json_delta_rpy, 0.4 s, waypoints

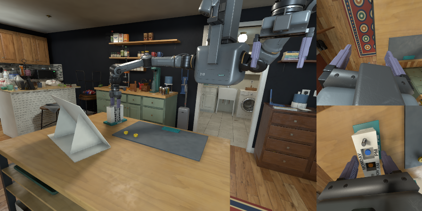R 479 -612 145, 0 0 -100, -18 98 0, 62. L 542 374 470, 0 0 -100, 0 -100 0, 94. Base. Camera 1086 425 432, -72 -66 -23, -68 73 5

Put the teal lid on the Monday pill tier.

{"right": {"position": {"x": -11.3, "y": 21.6, "z": 32.3}, "rotation": {"roll": 0.0, "pitch": -0.1, "yaw": 0.5}}}
